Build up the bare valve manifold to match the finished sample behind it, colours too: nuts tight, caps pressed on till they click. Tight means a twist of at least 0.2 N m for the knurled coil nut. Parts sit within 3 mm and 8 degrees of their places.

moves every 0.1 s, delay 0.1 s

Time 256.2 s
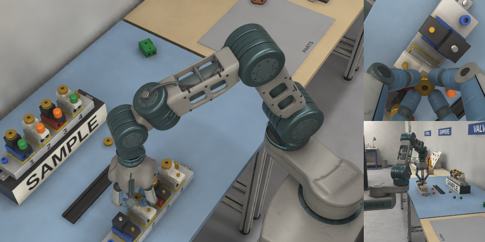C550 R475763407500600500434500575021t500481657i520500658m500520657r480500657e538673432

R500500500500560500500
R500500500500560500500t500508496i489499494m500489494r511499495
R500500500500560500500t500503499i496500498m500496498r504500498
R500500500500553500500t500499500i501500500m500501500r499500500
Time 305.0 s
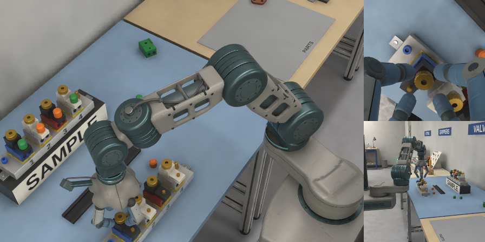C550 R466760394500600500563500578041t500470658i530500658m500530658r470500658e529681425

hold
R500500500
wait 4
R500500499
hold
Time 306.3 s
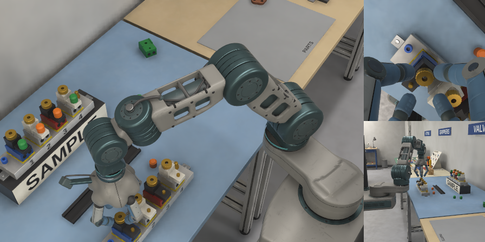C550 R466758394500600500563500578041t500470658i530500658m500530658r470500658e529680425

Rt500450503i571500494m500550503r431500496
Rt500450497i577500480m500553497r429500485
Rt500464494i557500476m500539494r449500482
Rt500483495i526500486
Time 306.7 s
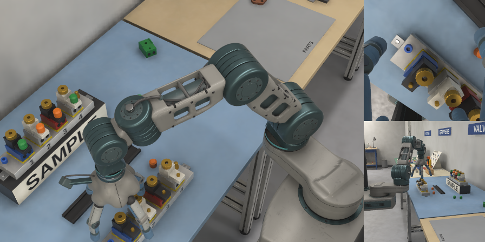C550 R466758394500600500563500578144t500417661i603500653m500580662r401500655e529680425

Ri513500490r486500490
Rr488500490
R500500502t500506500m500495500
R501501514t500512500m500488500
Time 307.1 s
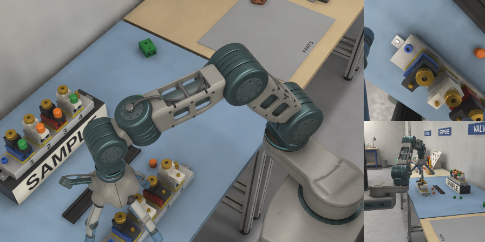C550 R466758394500600500563500578160t500407657i623500639m500593658r380500641e529680425

R501502527t500512500
R501503539t500511500m500490499
R501504546500499500500t500511500m500490499
R501504550t500511500m500490500
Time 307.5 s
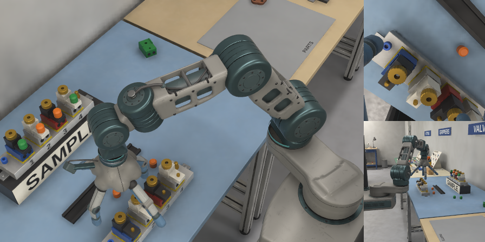C550 R466759407500600500563500578139t500422658i624500639m500580658r376500638e532679430

R502504551500499500500t500511500m500489500
R502504550t500511500m500488500
R501504549500499500500t500511500m500489500
R501504549t500511500m500489500e505504521
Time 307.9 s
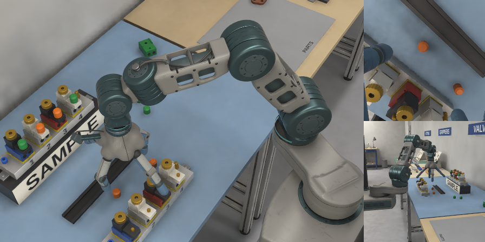C550 R467761428500600500561500579112t500436658i624500639m500567658r376500638e535678440

R502504549t500512500m500488500e505506521
R502504550500499500500t500512500m500488500
R502504550t500512500m500488500
R501504549501499500500t500512500m500488500
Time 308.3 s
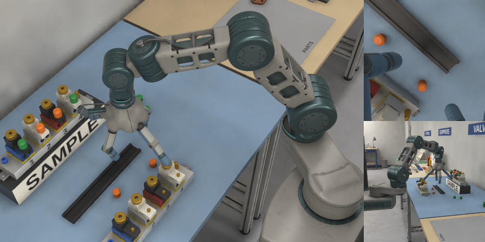C550 R468763450500600499560501580084t500451658i624500639m500553658r376500638e537680449

R501504549501499500500t500513500m500488500
R501504549500499500500t500513500m500487500
R501504549500499500500t500513500m500487500
R502504549m500487500
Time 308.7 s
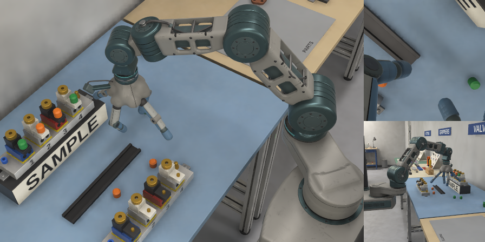C550 R468765471500600499559500581054t500466658i624500639m500539658r376500638e537682458

R502504549t500506500m500488500
R501504549501499500500t500505498m500493498r500500501
R501506549t500516494i498500502m500480491r503500503
R501510547t500505498i500500499m500493497r501500501
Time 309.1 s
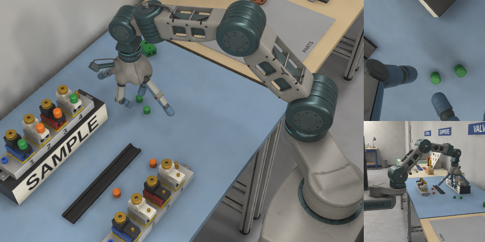C550 R469766492501600500557500582032t500476657i624500639m500526657r376500638e535686467

R502515542500500501500t500509496i497500502m500484493r505500504e495518522
R501521528t500492503i501500499m500507504r498500498e496518517
R500522514
R500514504
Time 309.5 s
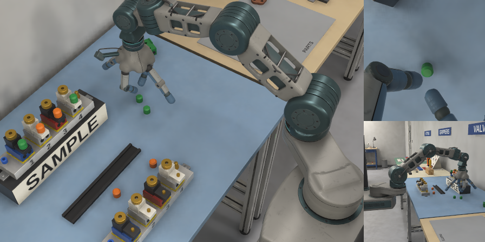C550 R470774507500600499557501582017t500481655i622500640m500517654r379500640e533693476

R500505500501500500500
Rt500499501m500502501
hold
hold
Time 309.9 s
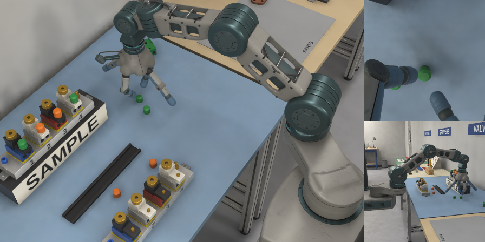C550 R470776508500600500557500582030t500475657i624500638m500524657r376500638e532694476

hold
R500507500
R500514500
R500518500
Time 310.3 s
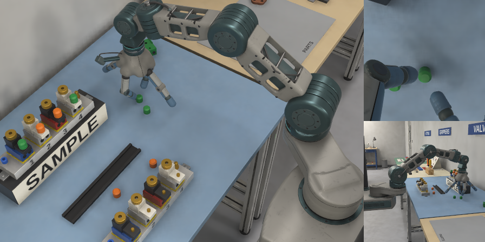C550 R470778508500600500557500582030t500475658i624500638m500524657r376500638e532695476

R500517500
R500512500
R500507500
R500504500
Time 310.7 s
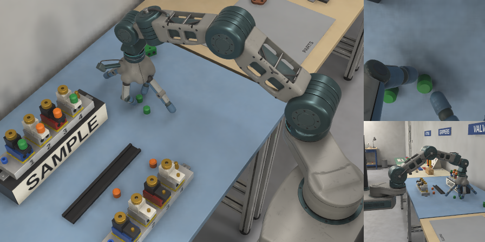C550 R469784508500600500557500582030t500475658i624500638m500524657r376500638e531697477

hold
hold
Rt500506500m500496501
hold
Rt500506500m500495500
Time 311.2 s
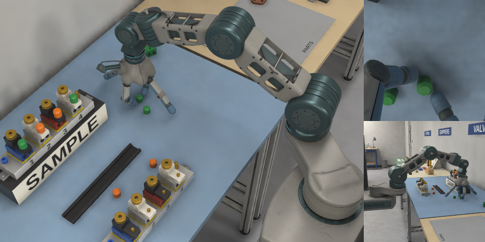C550 R469785508500600500557500582029t500476658i624500638m500524657r376500638e531697477

Rt500504500m500494500
Rt500504498i499500501m500494497r501500501
Rt500507496i495500504m500489495r505500504
Rt500510495i493500506m500485492r507500506
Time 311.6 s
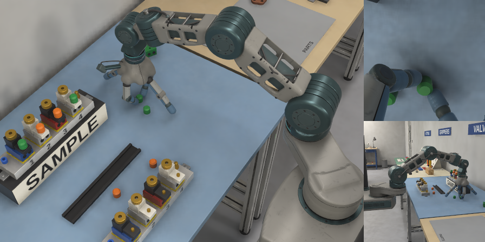C550 R469785508500600500557500582017t500482657i624500639m500519658r376500638e531697477

Ri493500506
Ri493500505r507500505
Ri493500505r507500505
Ri493500505r507500505
